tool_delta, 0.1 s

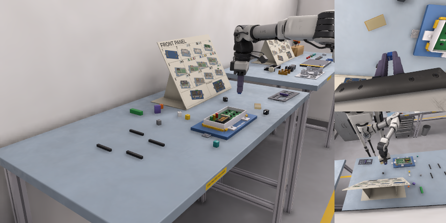R 300 336 1221, 0 100 2, -34 2 -94, 13. Base. Camera 416, 0 34 94, 100 0 0

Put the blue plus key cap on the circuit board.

R491568500499499448487 B500500500
